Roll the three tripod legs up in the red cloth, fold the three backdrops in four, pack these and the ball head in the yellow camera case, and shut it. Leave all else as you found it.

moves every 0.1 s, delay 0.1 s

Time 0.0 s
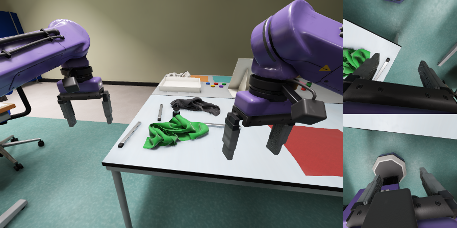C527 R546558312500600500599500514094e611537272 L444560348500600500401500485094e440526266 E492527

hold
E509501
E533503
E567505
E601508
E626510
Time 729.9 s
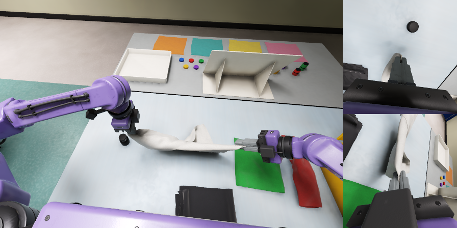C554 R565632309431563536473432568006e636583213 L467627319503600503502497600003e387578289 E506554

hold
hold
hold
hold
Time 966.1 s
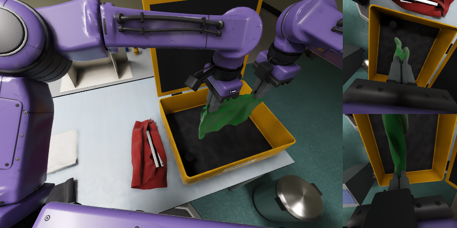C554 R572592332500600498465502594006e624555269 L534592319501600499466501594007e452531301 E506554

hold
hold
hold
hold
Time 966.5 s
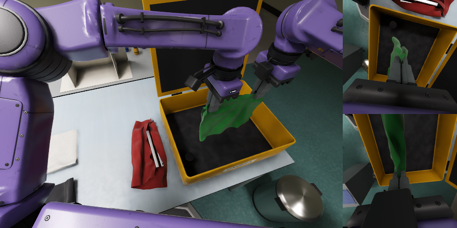C554 R572592332500600498465502594006e624555269 L534592319501600499466501594007e452531300 E506554

hold
hold
hold
hold
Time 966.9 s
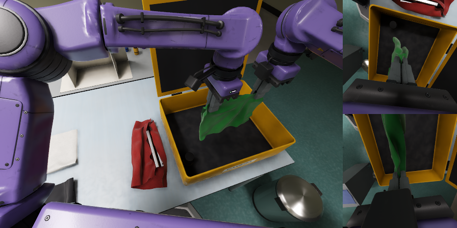C554 R572592332500600498465502594006e624555269 L534592319501600499466501594007e452531301 E506554

hold
R500502499 L500503499
R501506498 L501506499
R502513497 L502513498
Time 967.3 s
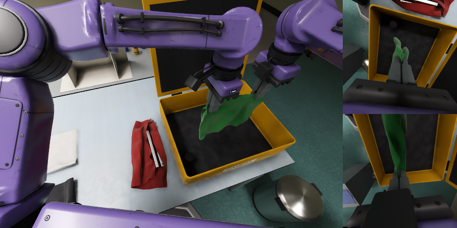C554 R572592332500600498465502594006e624555269 L534592319501600499466501594007e452531301 E506554

R503520497 L503519497
R504526497 L504526497
R505530497501500500500 L504531498
R504533497 L504534498500500501500e507514508
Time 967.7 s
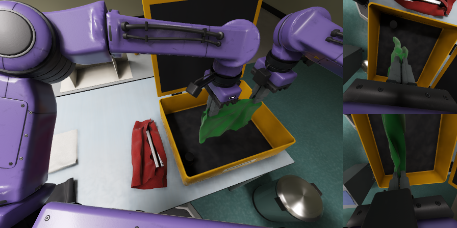C554 R573597331500600498465502594006e625557268 L535598319501600499466501594007e453533301 E506554

R503534498 L504534499e507515508
R503535500501500501500 L503534500e507516508
R502535502 L502534502e506515508
R501535503 L501535504501501500500e505515507
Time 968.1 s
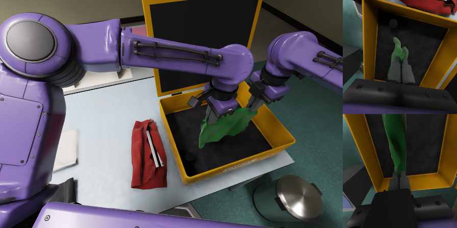C554 R574608331500600499465501594006e627562267 L537609318500600499466501594007e456537304 E506554

R500534505501500500500 L500535505e505515507
R499534507502500500500 L499534507502500500500e505516507
R499532509 L498533509502500500500
R497531512503501501500 L497531512502500501500
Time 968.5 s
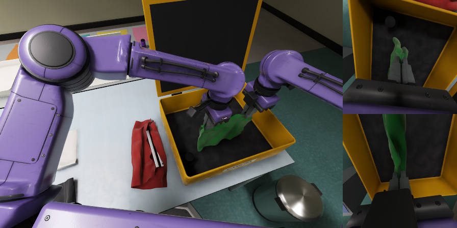C554 R574620332499600500465500594006e628567267 L537620320500600500467500594007e457542306 E506554

R496530514e496514508 L496530515503500501500
R494529518503500501500e494516511 L494528518503500501500
R493527521503500501500 L493527521503500501500
R492526523503500501500 L492526523503500501500
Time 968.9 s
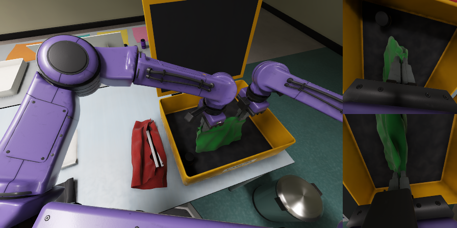C554 R573630337499600502465497594006e626571270 L536630324499600503467497594007e459547308 E506554

R492525524504500501500 L492526525503500501500
R492525525504500501500 L492525525503500500500e499518506
R492524525 L492525525503500500500e499519506
R492523525503500501500 L491524525503500500500e499519506
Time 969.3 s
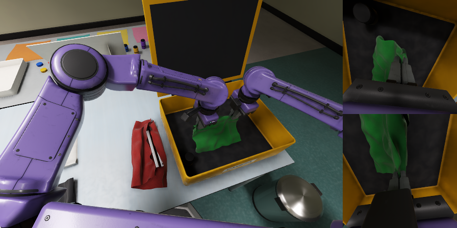C554 R571639344498600505465494593006e623575275 L533639332498600506467494594007e459552310 E506554

R491523525503500501500 L491523525503500501500e500517504
R491522526504500501500 L491522525503500501500
R491522526 L492522526503500501500
R491520527503500501500 L491521527503500501500
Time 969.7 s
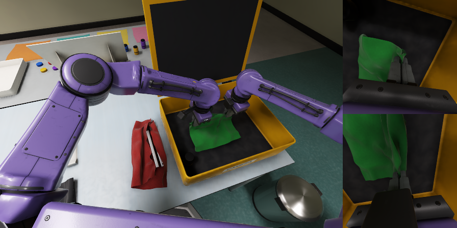C554 R569645351497600507465492593006e618579280 L531646339497600508467491594007e459558311 E506554

R491520527503501501500 L491521527
R491517526 L491518525502500500500
R492515523503501501500 L492516522502500500500
R494511518 L494511517
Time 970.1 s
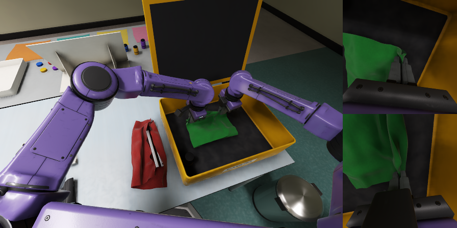C554 R566652360496599510465489593006e612582285 L528652348496599510467489594007e460564312 E506554

R496507513 L496508512
R498504507501500500500 L498504507501500500500
hold
hold
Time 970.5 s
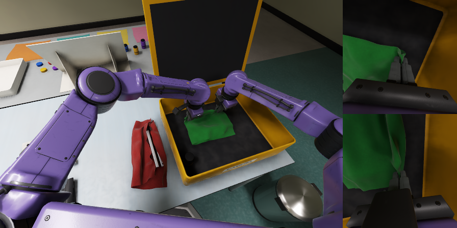C554 R564656366495599512466487593006e608584288 L526656354496599512467488594007e461567313 E506554

hold
hold
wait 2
R500501501501500500503e501505498 L500501502501500501506
R500502503502500501521 L499501503502500501521
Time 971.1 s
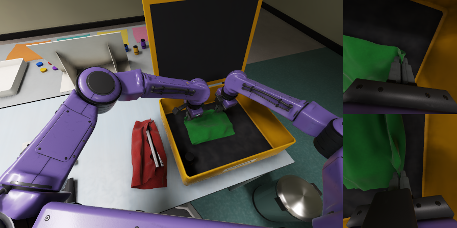C554 R564656366495599512465487593008e608584289 L526656354496599512467487593007e461567313 E506554

R499503505503499501500 L498502505503500501500e500501500
R498502508504499501520 L498501506504500501520e500500500
R497500508505500501500 L497500508505500501500e499500500
R497498507505500501500 L498498507505500501500
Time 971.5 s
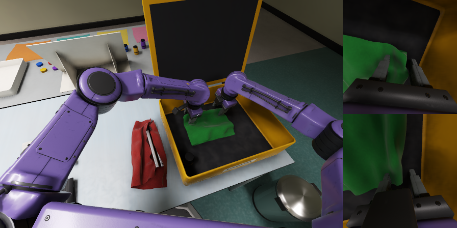C554 R563657368494599515465484592047e608586288 L526657356495599515467484593048e461567312 E506554

R498492504502500501500 L499492504502500501500
R500485500499500500500 L500484500499500500500
R501473496497500499500 L501473495497500499500
R501463492496500499503 L501463492496500499503
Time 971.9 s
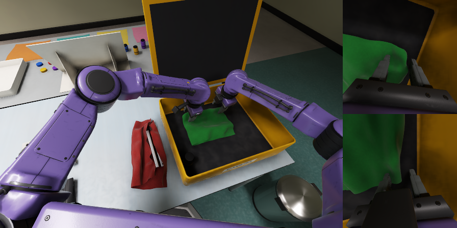C554 R563654369494598517465482592047e608585288 L525654357494598517467482593048e461565312 E506554

R501456490496500498500 L501457490495500499500e488478498
R501455488495500498500 L501455488495500499500e488479498
R500456486494500498500 L499456486494500498500
R499456484493500498500e503480499 L498456484494500498500
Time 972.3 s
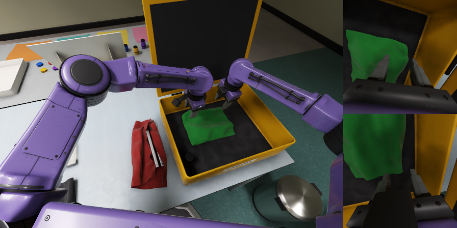C554 R563641366495599513465486593050e609579288 L526641354496599513467487593051e457559312 E506554

R497455482493500498500 L497455481494500498500
R496455480494500498500 L496456480494500498500
R496461481495500498500 L496462481494500499500
R497470485496500499500 L496471485495500499500
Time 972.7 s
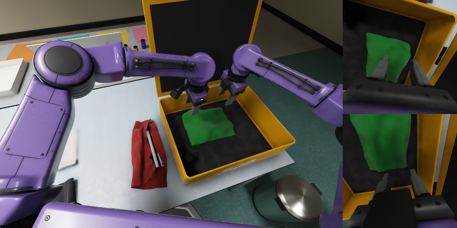C554 R562627360497600506465493593050e611572287 L525627348498600507467493594051e453551311 E506554

R498483491 L498483490e494494498
L499492496
hold
hold
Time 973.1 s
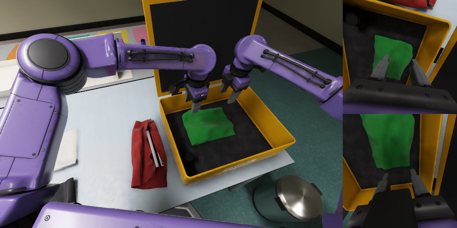C554 R562620357498600504465496593050e611567286 L524621345499600503467497594051e450547310 E506554

hold
R499499497499501500500 L500499499500502500500
R498499493499504500500 L500499499500504500500
R497499486499507500500 L500499498500508500500
R496499480500511500497e510497491 L501499497500512500497
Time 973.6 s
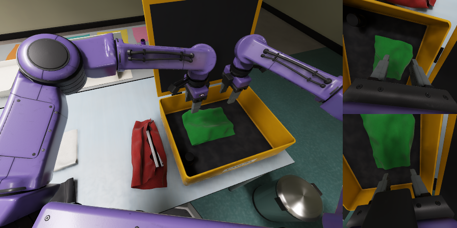C554 R562620356498600503466497594050e611567286 L524620344499600503468497595051e450547310 E506554

R495499473500515500500e512496489 L501499496500515500500
R494498469500518500500e513497488 L501499495500518500500
R493498466499519500500 L501499495499519500500
R493498466499519500500 L501498495499520500500
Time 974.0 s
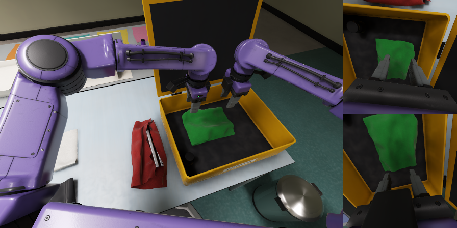C554 R560620349499600503480496598047e615565283 L524620343499600503483497598048e449548310 E506554

R493499465499519500500 L501498495499521501500
R492498465499520500497 L501499495500521501500
R493499465498520500500 L501499494500521500500e497507503
R492498465499520500500 L502499494500520500497e496508503
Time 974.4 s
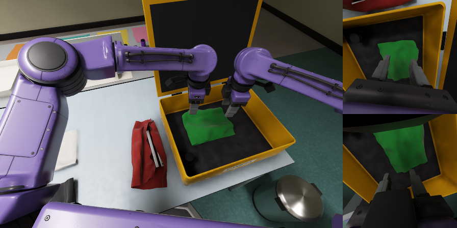C554 R558620338499600503502497600044e619563278 L525620342499600502506498600048e448549310 E506554

R493499466499519500500 L501498494499520500500
R492498465499519500500 L501498495499520500500
R493498465499519500500e507495489 L501499495499521500500
R493498465499520500497 L501498495500521500500
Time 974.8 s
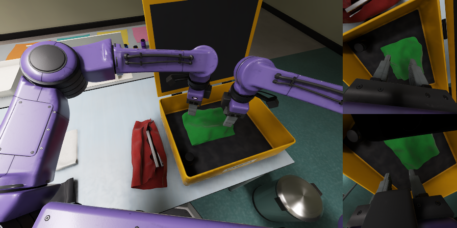C554 R555619326500600503524497597044e622560274 L525619340500600502529498596045e447551311 E506554

R493499465499520500500 L501498495500521500500
R493499466499520500500 L501498495500520500497
R493498466499519500500 L501499494500520500500
R493498465499519500500 L501499494500520501500e499507502
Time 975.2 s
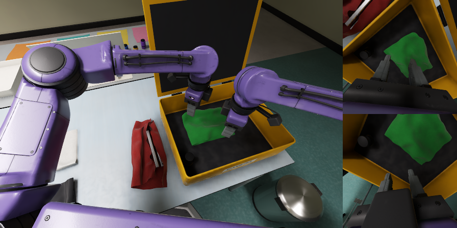C554 R553619315500600502545498589041e624558270 L526619338500600501551499586045e446553312 E506554

R493498465499519500500 L501499495499520501500e499508502
R492498465498520500497 L502498495499521500500e499508502
R492498466498520500500 L501499495499521500500e499507502
R492498466499519500500 L501499494500520500500e499506502
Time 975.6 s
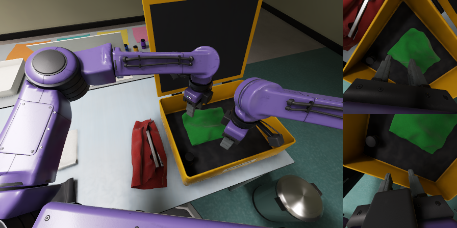C554 R551618305501600501561498579041e626555267 L526618337500600501567499575042e446555312 E506554

R493499468499518500500 L501499495500519500500e499507502
R494499471499516500500 L501499495500517500500
R496499478499512500500 L501499497500513500500
R497499485499508500500 L500499498500509500500
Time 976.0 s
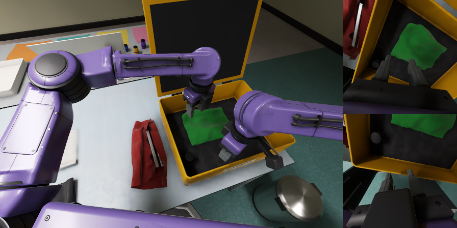C554 R548618293501600500578499562038e626553264 L526618335500600500583500555042e445557313 E506554

hold
R499500496
hold
hold
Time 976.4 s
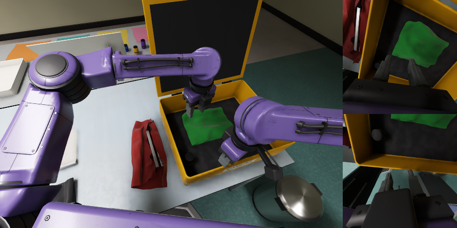C554 R548617289501600499582500557038e626551264 L526618334500600500587500549042e445558313 E506554

hold
hold
B500500507
B500500519
B500500535
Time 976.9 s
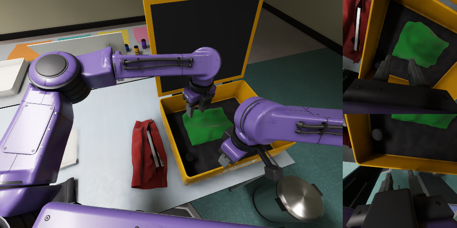C554 R547617289501600499582500557038e626551263 L526618334500600500587500549042e445558314 E506554

R498500501e502503501 L498500501 B500500548
B500500560
L498500500 B500500569
B500500575
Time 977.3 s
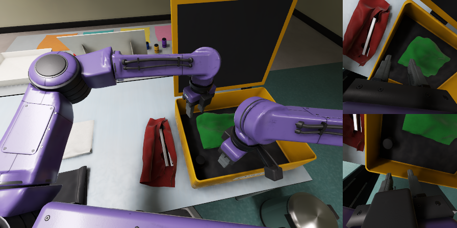C554 R547618289501600499582500557038e627552261 L526618334500600500587500549042e447557314 E506554

B500500578
B500500579
L499500500 B500500578
B500500573
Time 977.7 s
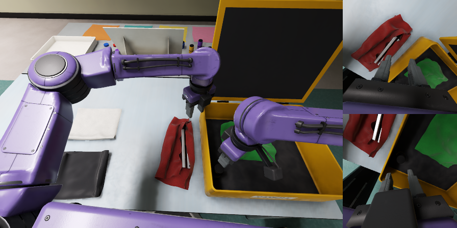C554 R547618289501600499582500557038e627552260 L526618334500600500587500549042e447558315 E506554

B500500566
B500500555
L501499499 B500500543
B500500529
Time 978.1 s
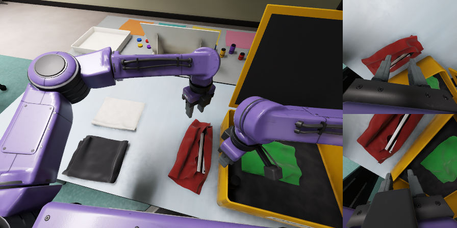C554 R548618289501600499582500557038e627552262 L526618334500600500587499549042e446558314 E506554

L502499499 B500500515
R501500499 L502500500
L502500500
hold
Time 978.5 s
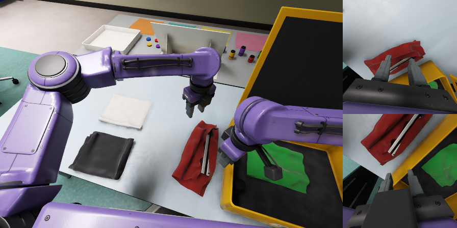C554 R547618289501600499582500557038e626552264 L526618334500600500587500549042e445557313 E506554

hold
hold
R498500500500502500500 L501500501500502500500
R497500499500504500500 L503500502500504500500
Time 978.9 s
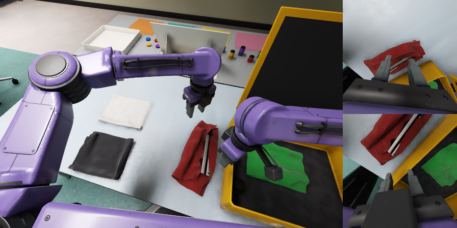C554 R548618289501600499582500557038e626552264 L526618334500600500587500549042e445557313 E506554

R493501499500507500500 L506501504500507500500
R489502498500511500500 L508502506500511500500
R485504498501514500500 L511504508500514500500
R483506497501517500500 L512506510500517500500
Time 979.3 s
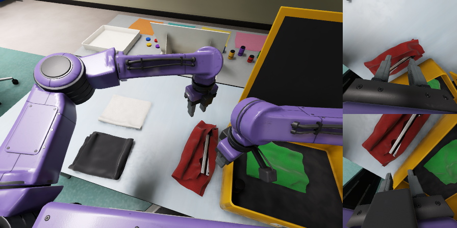C554 R545618289501600499587500549038e625551266 L528618336500600500591500541042e447558313 E506554

R482508497501519500500 L514508511500518500500
R482510497500519501497e484493517 L515509511500519500500
R482511497500519501500e484495517 L515511510500519500500e518518500
R481512498501519501500e483496518 L515512510501519500500
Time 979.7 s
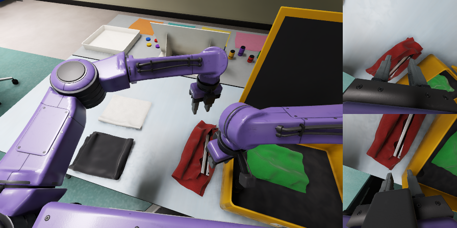C554 R539621288501600500595499530035e620547271 L533621339500600500598500522042e452562313 E506554

R481514497501520501500 L515514510500519500500
R481515498501520501500 L516515510501519499500
R481518497500519501500 L515517510500517499500
R481521497500519500500 L516521509501516500500
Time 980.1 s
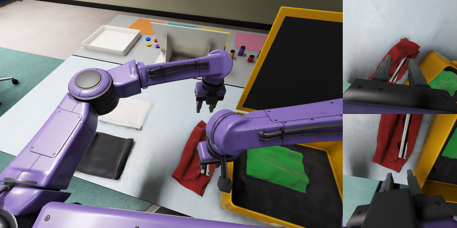C554 R533625287500600500600500508035e613545277 L538625343500600500600500500042e459568313 E506554

R481526498500519500500e474502523 L516526509500515500500
R481529498500519500500e473505523 L516530509501514500500
R482530498500518501500e475509522 L515531508500513499500
R484529498501516501500e476508519 L513530507501512499500
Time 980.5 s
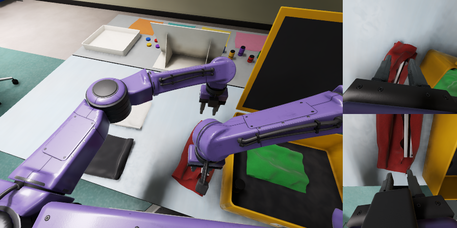C554 R527634287501600500599499487035e605545284 L543633346500600499599500483042e466573311 E506554

R488523498501512501500 L510523506501509500500
R492517498501508500500 L507517503501506500500
L504509502
R498504500500502500500
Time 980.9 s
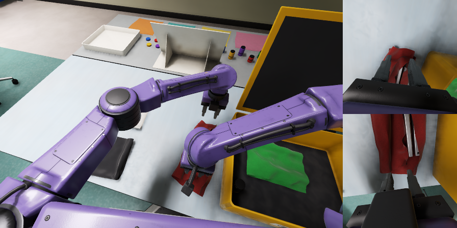C554 R523641286500600500597500474035e598547289 L546640347500600500597500474042e472579309 E506554

R499501500
hold
hold
R500502500 L502502500500500500497
R500505500500499500500 L504505500
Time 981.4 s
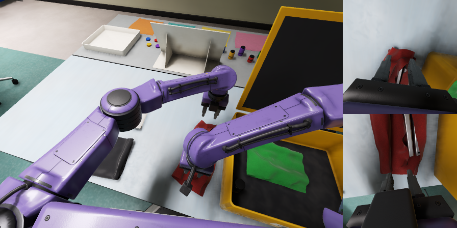C554 R523642286500600500596500472035e597547290 L546642347500600500596500473042e472579309 E506554

R500512501500498500500 L507512499501501499500
R500517502500497501500 L509517500502501499500
R500522502500496501500e499517507 L511522500503500499500
R500523503500496501500e499519507 L511524500503500499500
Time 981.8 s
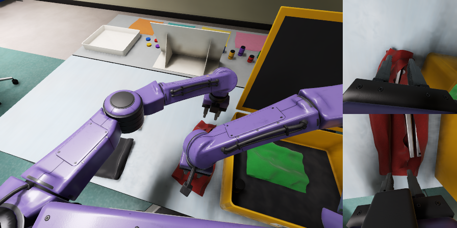C554 R523645286500600500597500474035e596549291 L548645347500600501596500472039e474581308 E506554

R500523502500496500500e498519508 L509523500503500499500
R500521501500496500500 L506521500503500499497
R500518500 L503519500
R500517500 L501517500
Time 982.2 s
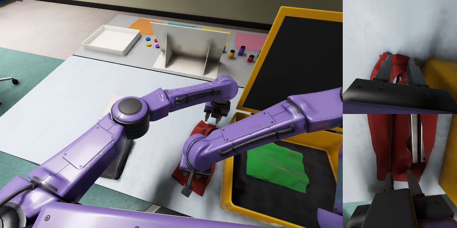C554 R523652287500600500598500479035e595555294 L551652347501600504596500472037e478584305 E506554

R500514500 L500516500
R500513500 L501513500
R500510500 L500511500
R500509500 L500509500
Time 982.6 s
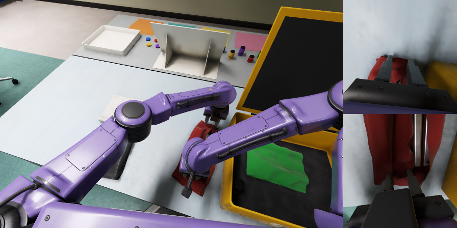C554 R523657287500600500598500480035e594558295 L552657347502600505596500472036e479587304 E506554

R500510500
L500504501
hold
L500500500
